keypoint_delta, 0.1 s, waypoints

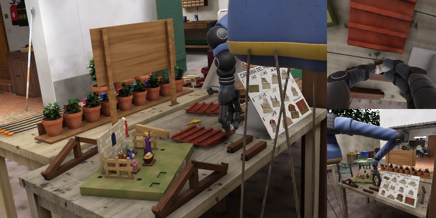R 225 479 1408, 4 100 6, 56 -8 82, 19, tips 0 -26 176, 15 14 177, -15 17 178. Base. Camera 554, -2 26 96, 100 9 0

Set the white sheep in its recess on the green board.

R499493501491502484512499515t500493500i500514500m500514500 B500500500
